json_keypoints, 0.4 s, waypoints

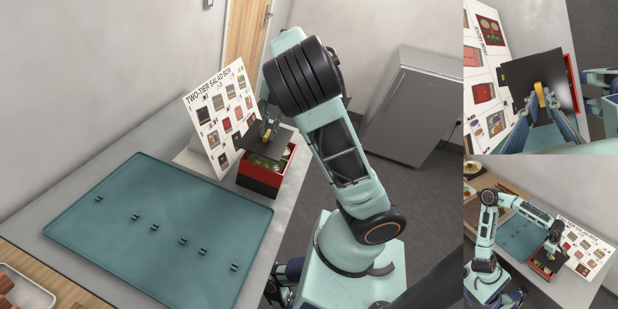R 332 -245 167, 0 -1 -100, -100 0 0, 15. Base. Camera 197 483 663, 24 -73 -64, -90 -41 12
{"arm": {"points": [331.6, -243.7, 287.4, 349.3, -244.8, 167.4, 314.2, -245.0, 167.4]}, "base": [0.0, 0.0, 0.000]}

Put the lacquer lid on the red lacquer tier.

{"arm": {"points": [307.5, -228.4, 279.2, 317.7, -231.7, 158.9, 290.6, -231.8, 159.6]}, "base": [0.8, 0.2, 0.000]}
